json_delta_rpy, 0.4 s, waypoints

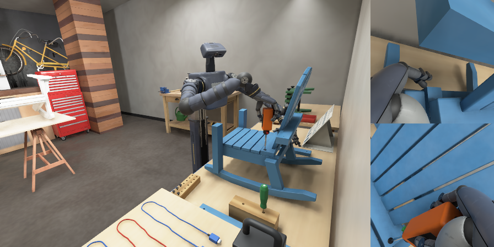R 618 -218 392, 9 -5 -99, 74 67 3, 35, tips 22 23 124, 21 74 126, 3 73 125, -13 63 121, -27 68 109. L 598 67 202, 3 -92 -40, -91 -19 36, 96, tips 18 23 119, 21 -104 125, 4 -97 126, -17 -140 103, -37 -120 88. Base. Camera 1036 -1052 664, -75 59 -30, 63 77 -7

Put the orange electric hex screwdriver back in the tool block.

{"right": {"position": {"x": -0.7, "y": -0.7, "z": 0.9}, "rotation": {"roll": 0.0, "pitch": 0.1, "yaw": 8.7}, "grip": 0.21, "thumb": {"thumb_x": -14.0, "thumb_y": 27.0, "thumb_z": -9.0}, "index": {"index_x": 0.0, "index_y": -20.0, "index_z": -5.0}, "middle": {"middle_x": 1.3, "middle_y": -12.8, "middle_z": -4.6}, "ring": {"ring_x": 0.0, "ring_y": 2.7, "ring_z": 0.2}, "little": {"little_x": 0.1, "little_y": -0.1, "little_z": 0.0}}, "left": {"position": {"x": 0.6, "y": 0.1, "z": -0.7}, "rotation": {"roll": 0.1, "pitch": -0.2, "yaw": 0.1}, "grip": 0.97, "thumb": {"thumb_x": -2.0, "thumb_y": -4.2, "thumb_z": 1.7}, "index": {"index_x": 0.0, "index_y": -1.9, "index_z": -0.2}, "middle": {"middle_x": -0.1, "middle_y": -0.4, "middle_z": 0.1}, "ring": {"ring_x": 0.1, "ring_y": 0.3, "ring_z": 0.0}, "little": {"little_x": -0.1, "little_y": 0.0, "little_z": 0.0}}, "base": {"forward": 0.2, "left": 0.0, "turn_left": 0.0}}
